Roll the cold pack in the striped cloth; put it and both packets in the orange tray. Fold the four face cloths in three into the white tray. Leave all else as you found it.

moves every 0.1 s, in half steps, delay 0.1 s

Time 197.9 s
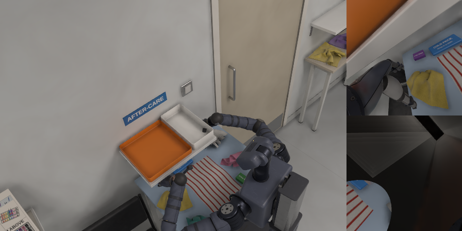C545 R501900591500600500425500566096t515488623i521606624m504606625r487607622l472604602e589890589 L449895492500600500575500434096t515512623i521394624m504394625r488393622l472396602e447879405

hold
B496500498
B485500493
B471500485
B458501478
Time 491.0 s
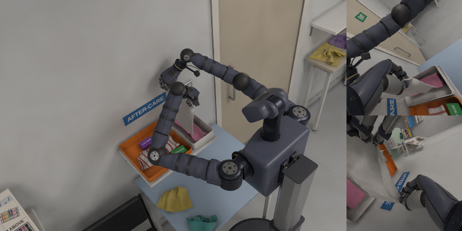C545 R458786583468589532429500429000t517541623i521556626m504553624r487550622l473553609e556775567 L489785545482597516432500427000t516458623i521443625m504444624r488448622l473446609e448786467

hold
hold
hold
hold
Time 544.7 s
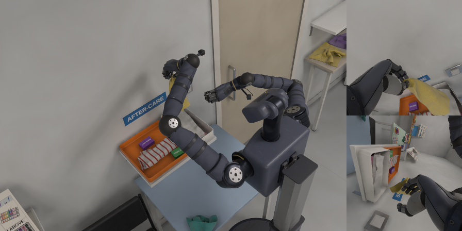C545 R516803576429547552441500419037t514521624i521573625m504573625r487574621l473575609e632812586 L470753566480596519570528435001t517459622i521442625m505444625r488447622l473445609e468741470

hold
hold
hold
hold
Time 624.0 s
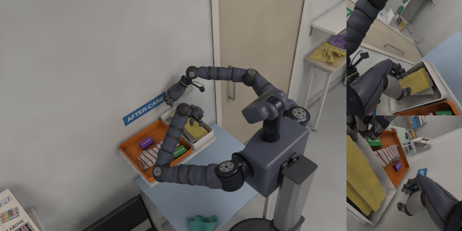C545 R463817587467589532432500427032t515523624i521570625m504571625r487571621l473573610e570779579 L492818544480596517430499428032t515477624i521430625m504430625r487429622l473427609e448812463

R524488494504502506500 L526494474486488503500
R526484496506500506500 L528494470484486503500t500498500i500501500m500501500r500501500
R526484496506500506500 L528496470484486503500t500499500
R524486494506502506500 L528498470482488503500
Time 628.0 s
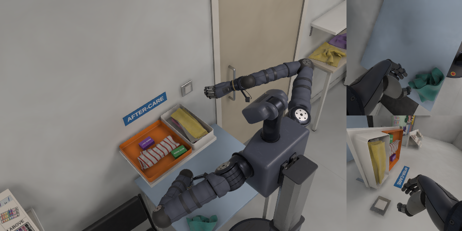C545 R517800582440541569425500434035t515522624i521572625m504572625r487573622l473574610e641777584 L478898473506586450509450414030t515475624i521431625m504431625r487430622l473428609e451813407

L494504498502498500500
hold
L500500500500500500500
hold
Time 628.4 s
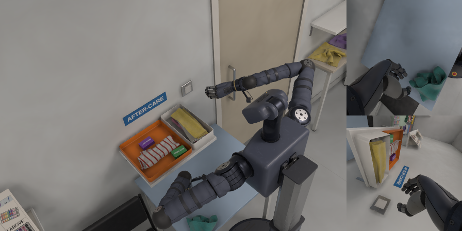C545 R518801582440540569425500434035t515522624i521572625m504572625r487573622l473574610e642778584 L476899472506587450511450414030t515475624i521431625m504431625r487430622l473428609e451812406

hold
L504500500500504500500
L510500501500508500500
L518502501498512500500
L524504500498518502500
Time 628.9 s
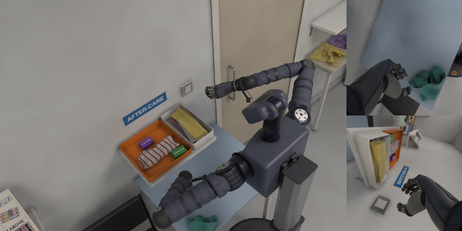C545 R518801582440540569425500434035t515522624i521572625m504572625r487573622l473574610e642778584 L478900472504586450507450414030t515475624i521431625m504431625r487430622l473428609e451813406

L530506500498524502500
L534506500496528500500e494512526
L536508500496528500500
L534510500496528500500
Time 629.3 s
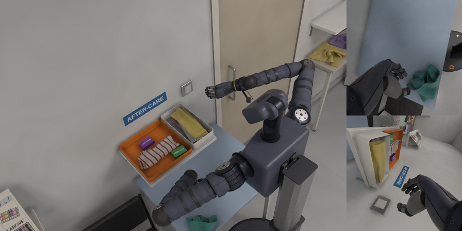C545 R518801582440540569425500434035t515522624i521572625m504572625r487573622l473574610e642778584 L484901472494585448492448415030t515475624i521431625m504431625r487430622l473428609e450816410

L534512498496528500500
L532512498498528502500
L532514496498528502500
L532516494496528500500
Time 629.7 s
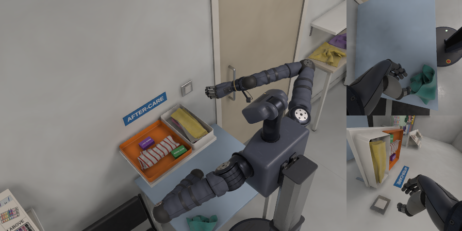C545 R518801582440540569425500434035t515522624i521572625m504572625r487573622l473574610e642778584 L491903472482584449474446420030t515475624i521431625m504431625r487430622l473428609e450820415

L530516496496528500500
L528516494496528502500
L528516494498528502500
L529516492498528500500
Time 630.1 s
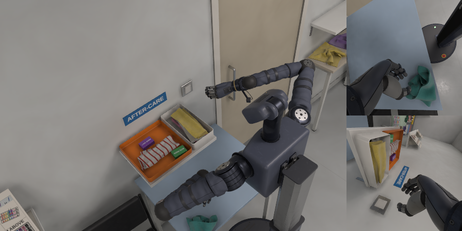C545 R518801582440540569425500434035t515522624i521572625m504572625r487573622l473574610e642778584 L497907471471582451458443429030t515475624i521431625m504431625r487430622l473428609e451825421

L527518492498528502500
L525518490498528502500
L525518490498528502500
L525520488498530502500
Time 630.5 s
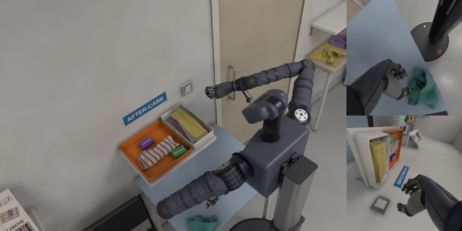C545 R518801582440540569425500434035t515522624i521572625m504572625r487573622l473574610e642778584 L502911469460581457445442440030t515475624i521431625m504431625r487430622l473428609e452830425

L523520487498530502500
L523522487498528502500
L523524487498528502500
L523526487500530502500e509518523
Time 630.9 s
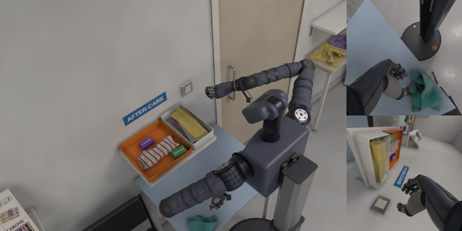C545 R518801582440540569425500434035t515522624i521572625m504572625r487573622l473574610e642778584 L507916467450580466434440455030t515475624i521431625m504431625r487430622l473428609e454835429

L521528485500530502500
L519530485500530502500
L521532485500530502500
L519532485500530504500
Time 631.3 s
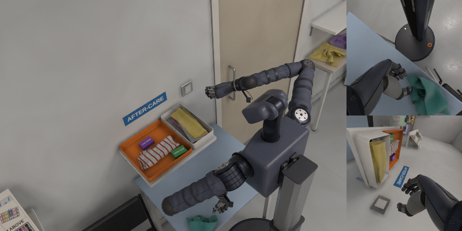C545 R518801582440540569425500434035t515522624i521572625m504572625r487573622l473574610e642778584 L511922464442579478427438471030t515475624i521431625m504431625r487430622l473428609e456839433

L519532483498528504500
L517532483498526502500
L515528485500524500500
L511524489500520502500
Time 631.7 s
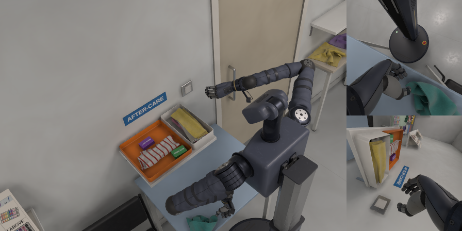C545 R518801582440540569425500434035t515522624i521572625m504572625r487573622l473574610e642778584 L515929462437577490424436488030t515475624i521431625m504431625r487430622l473428609e460844436

L506516492500512502500
L504510494500508500500
hold
hold
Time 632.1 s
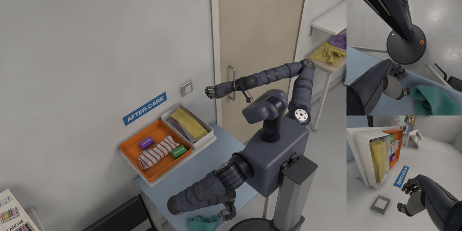C545 R518801582440540569425500434035t515522624i521572625m504572625r487573622l473574610e642778584 L516932460436577495424436495030t515475624i521431625m504431625r487430622l473428609e462846437

hold
L498502500
L496504502
L492506503
L488508503
